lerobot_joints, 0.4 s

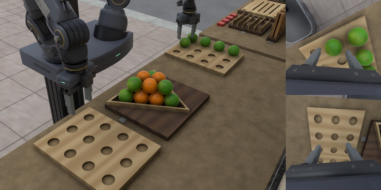R joints 11 17 -10 107 -21 51 -16, 399 -362 168, 0 0 -100, -15 99 0, 70. L joints 39 20 -7 115 -21 33 -59, 298 458 83, 0 0 -100, 51 86 0, 70. Torso joints 542. Base. Camera 952 -806 701, -48 66 -58, 79 61 3
{"right_j1.pos": 10.7, "right_j2.pos": 17.4, "right_j3.pos": -10.0, "right_j4.pos": 106.9, "right_j5.pos": -20.7, "right_j6.pos": 50.8, "right_j7.pos": -16.1, "right_grip.pos": 63, "left_j1.pos": 39.1, "left_j2.pos": 19.6, "left_j3.pos": -7.1, "left_j4.pos": 114.9, "left_j5.pos": -21.1, "left_j6.pos": 33.2, "left_j7.pos": -59.4, "left_grip.pos": 63, "t1.pos": 542.0, "forward.pos": 0.0, "left.pos": 0.0, "turn_left.pos": 0.0}

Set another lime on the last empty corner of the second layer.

{"right_j1.pos": 10.7, "right_j2.pos": 17.4, "right_j3.pos": -10.0, "right_j4.pos": 107.0, "right_j5.pos": -20.7, "right_j6.pos": 50.8, "right_j7.pos": -16.1, "right_grip.pos": 63, "left_j1.pos": 39.4, "left_j2.pos": 25.4, "left_j3.pos": -8.6, "left_j4.pos": 115.0, "left_j5.pos": -22.6, "left_j6.pos": 26.8, "left_j7.pos": -58.0, "left_grip.pos": 63, "t1.pos": 542.1, "forward.pos": -0.1, "left.pos": -0.1, "turn_left.pos": 0.0}
